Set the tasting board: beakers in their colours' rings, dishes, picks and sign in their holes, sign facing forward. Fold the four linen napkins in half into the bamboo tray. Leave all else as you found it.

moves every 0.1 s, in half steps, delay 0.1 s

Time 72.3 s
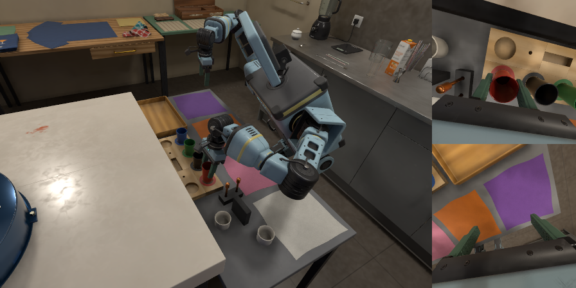C540 R490652559499600499473500596110e531596624 L499684424482598489452500588049e568641381

L500510500
L500510500
L500512500
L500512500
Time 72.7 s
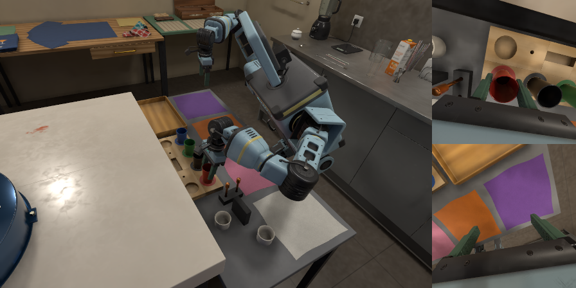C540 R490652559499600499473500596110e531596624 L500686424482598490452500588049e568642381

L500510500
L500510500
L500510500
L500510500
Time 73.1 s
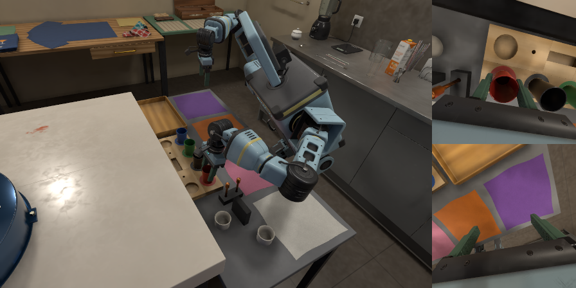C540 R490652559499600499473500596110e531596624 L500689424482598490452500588049e568643381

L500500500
hold
hold
hold
